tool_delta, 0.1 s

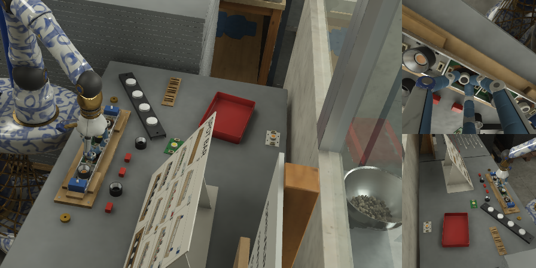R -233 1072 1124, 0 100 -1, 14 1 99, 14, tips 0 -27 146, 7 5 146, -7 5 146. Base. Camera 1110, 6 65 76, 100 -10 0

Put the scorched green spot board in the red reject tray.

R500500498500500500487t500508497i492494495m507495495 B500500500
